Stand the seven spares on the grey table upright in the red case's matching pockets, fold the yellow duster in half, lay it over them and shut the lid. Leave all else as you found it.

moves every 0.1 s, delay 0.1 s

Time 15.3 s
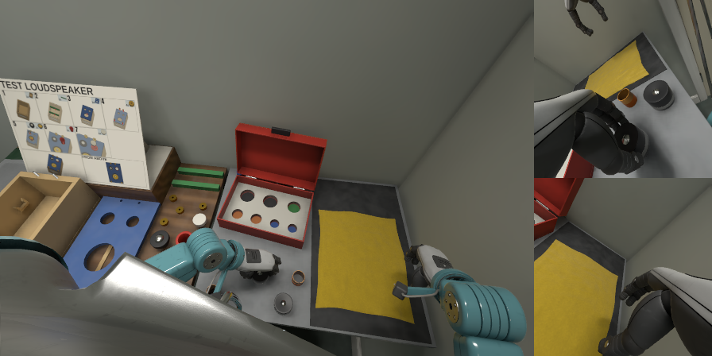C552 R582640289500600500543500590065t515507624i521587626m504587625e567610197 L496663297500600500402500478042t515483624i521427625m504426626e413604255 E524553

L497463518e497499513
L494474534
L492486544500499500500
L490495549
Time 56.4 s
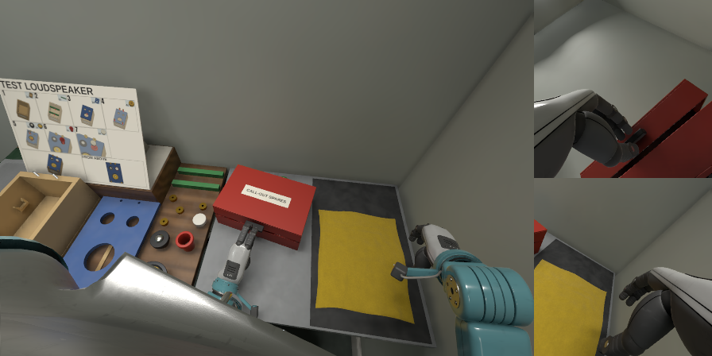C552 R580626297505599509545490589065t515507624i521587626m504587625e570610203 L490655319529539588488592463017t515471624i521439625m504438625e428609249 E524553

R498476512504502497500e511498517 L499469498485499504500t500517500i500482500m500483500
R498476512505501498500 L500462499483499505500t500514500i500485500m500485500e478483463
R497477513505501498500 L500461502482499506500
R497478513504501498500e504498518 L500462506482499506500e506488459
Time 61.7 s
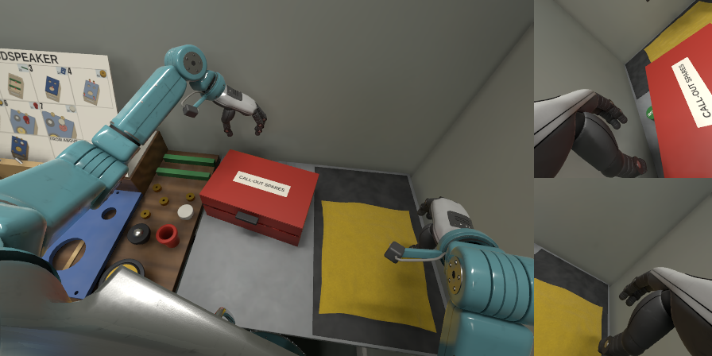C552 R576607301512597521548476585065t515507624i521587626m504587625e557611214 L485610375499600509401500486060t515491625i521416626m504416625e425580313 E524553

L502501499500501500500
L511503498499503500500
L523506496498506500500
L537509494497510500500
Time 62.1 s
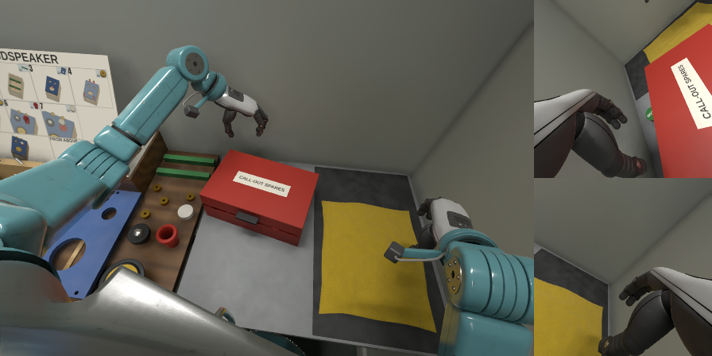C552 R576607301512597521548476585065t515507624i521587626m504587625e557611213 L488611374499600507401500489060t515491625i521416626m504416625e428580314 E524553

L547511492496514500500
L548515492495514500500
L541521493496513500500
L526528496498508500500
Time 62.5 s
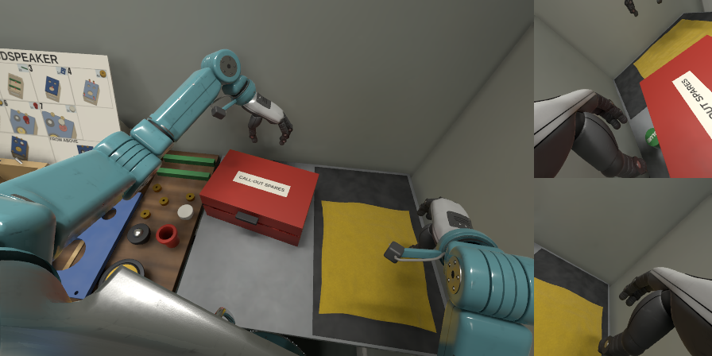C552 R576607301512597521548476585065t515507624i521587626m504587625e557611213 L504615371500600502400500506060t515491625i521416626m504416625e441578317 E524553

L513534498
L504537499500500500500
L501538500
L500537500
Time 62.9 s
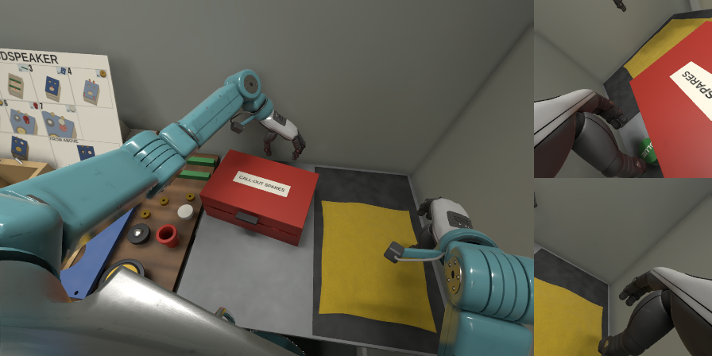C552 R576607301512597521548476585065t515507624i521587626m504587625e557611213 L511629370500600500401500513060t515491625i521416626m504416625e451578317 E524553

L500535500
L500529500
L499521500
L500511500
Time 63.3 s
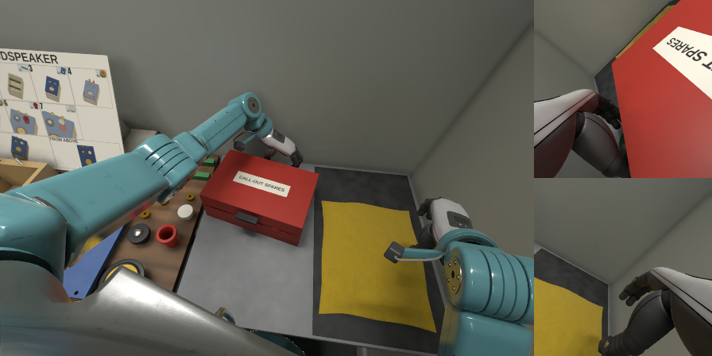C552 R576607301512597521548476585065t515507624i521587626m504587625e557611213 L511643370500600500401500513060t515491625i521416626m504416625e456579316 E524553

hold
hold
hold
Lt500494500i500505500m500506500
Lt500488500i500510500m500511500
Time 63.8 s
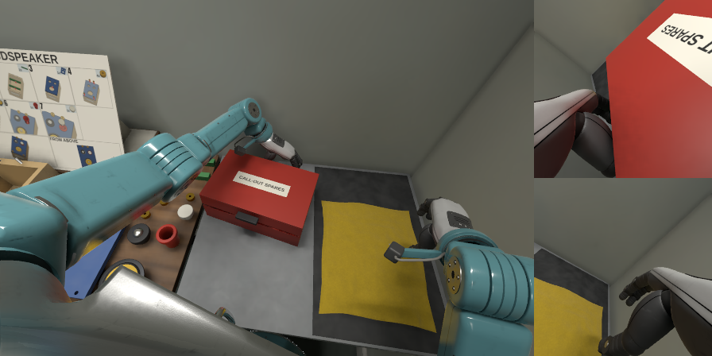C552 R576607301512597521548476585065t515507624i521587626m504587625e557611213 L511646370500600500401500513060t515491625i521416626m504416625e458578316 E524553

Lt500488500i500512500m500512500
Lt500489500i500511500m500511500
Lt500498499i500503499m500501499
Lt501493499i500504499m500501499
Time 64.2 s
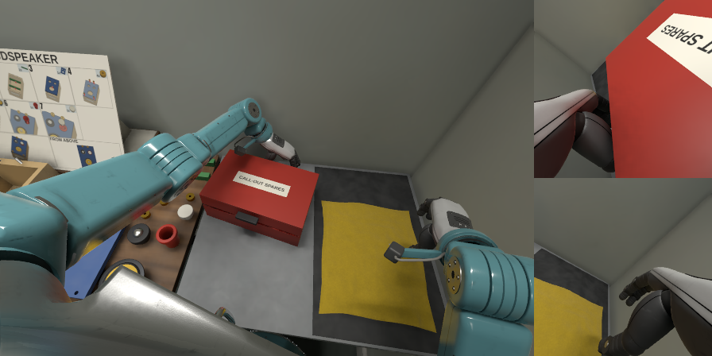C552 R576607301512597521548476585065t515507624i521587626m504587625e557611213 L511646370500600500401500513037t515480625i521428626m504428626e458578316 E524553

Lt501487497i500507498m500503498
Lt501485497i500509498m500505499
L500494500t501485497i500511498m500506499
L500483501m500507499
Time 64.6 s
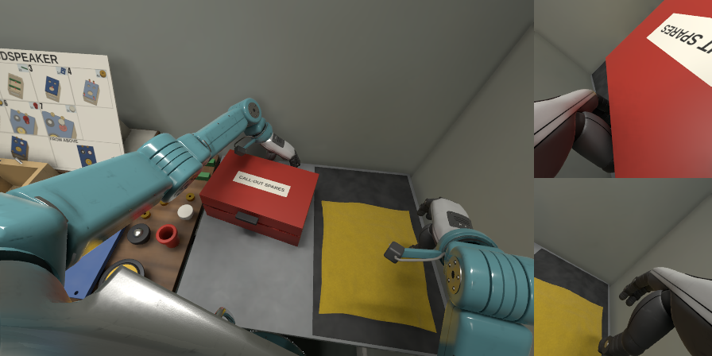C552 R576607301512597521548476585065t515507624i521587626m504587625e557611213 L511646370500600500401500513035t515478624i521428625m504427625e457579316 E524553

L500473500
L500467500
L500464500
L500462500
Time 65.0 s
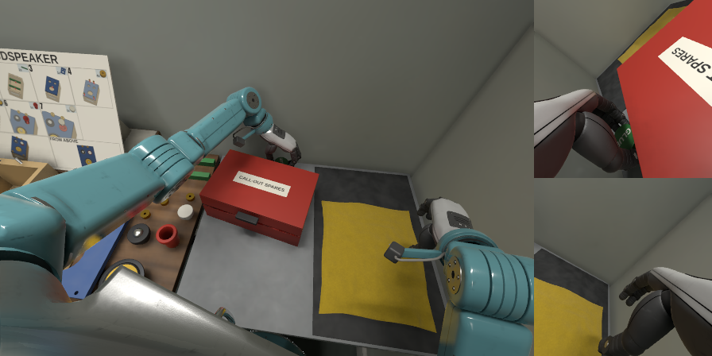C552 R576607301512597521548476585065t515507624i521587626m504587625e557611213 L511636370500600500401500513035t515479624i521429625m504428625e453579316 E524553

L500462499
L500463498
L500467490
L501475476
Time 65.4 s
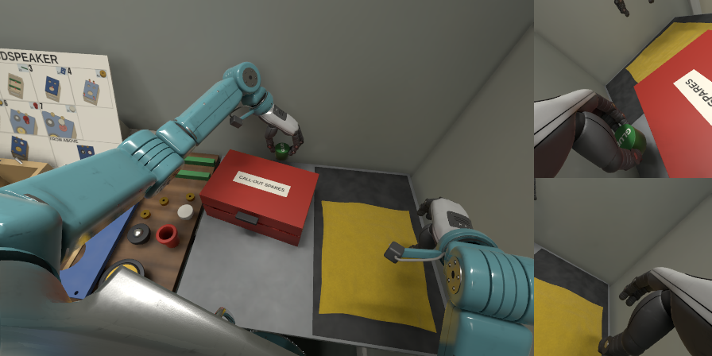C552 R576607301512597521548476585065t515507624i521587626m504587625e557611213 L511618369500600500401500513035t515479624i521429625m504428625e447578318 E524553

L501485462
L500493451
L500498445e474521481
L501500443
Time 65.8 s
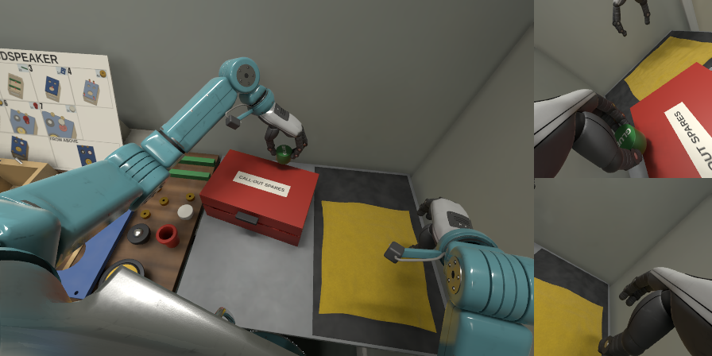C552 R576607301512597521548476585065t515507624i521587626m504587625e557611213 L512612352500600500401500512035t515479624i521429625m504428625e438586311 E524553

L501501444
L501501444
L501500444
L501500444
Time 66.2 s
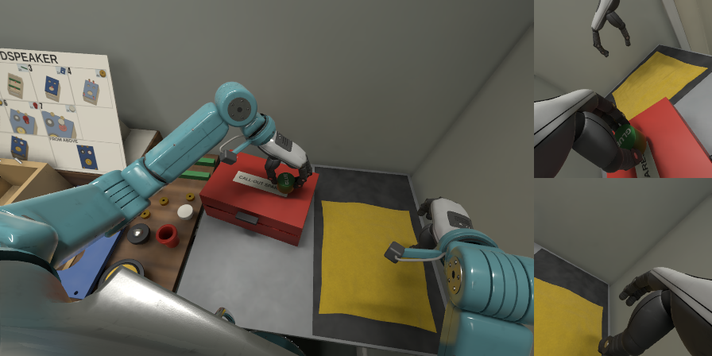C552 R576607301512597521548476585065t515507624i521587626m504587625e557611213 L512613332500600501401500512035t515479624i521429625m504428625e432591304 E524553

L501501444
L501502444
L501514453e495515475
L501532469
